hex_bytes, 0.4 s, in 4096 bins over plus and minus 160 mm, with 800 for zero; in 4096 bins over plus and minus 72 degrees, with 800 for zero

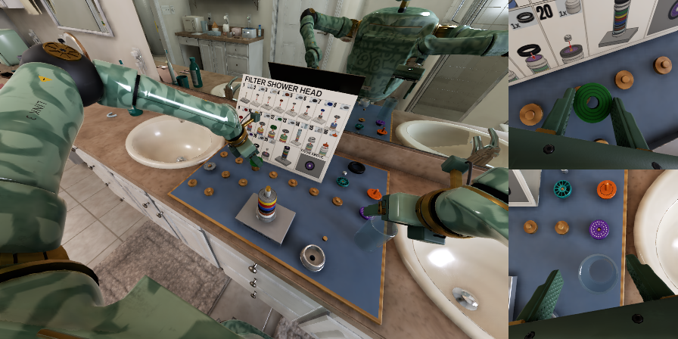R 305 347 197, 13 88 46, 96 0 -28, 80. L 5 417 466, 43 88 20, 46 -2 -89, 45. Base. Camera 492, 0 71 70, 100 0 0

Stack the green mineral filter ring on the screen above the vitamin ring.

800800800800800800452898B124DA77B8018F8A0C800800800
